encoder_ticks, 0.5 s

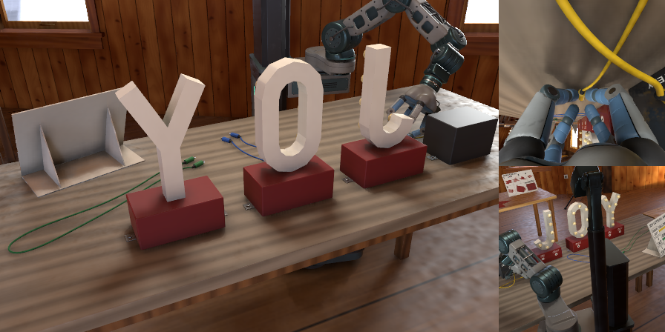R joints 84 -29 47 89 56 38 19, 113 -607 26, -61 -26 -75, -21 -86 47, 22, tips 0 -20 158, 21 0 157, 0 21 158, -21 0 158. Torso joints 535. Base. Camera -520 -1785 599, 13 87 -47, 99 -16 -3
2998,1713,2583,3064,2687,2486,2269,22,0,-20,158,21,0,157,0,21,158,-21,0,158,535,0,0,2048

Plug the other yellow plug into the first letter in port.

2999,1714,2585,3064,2686,2485,2270,14,0,-22,157,22,0,157,0,11,158,-11,0,158,535,0,0,2048
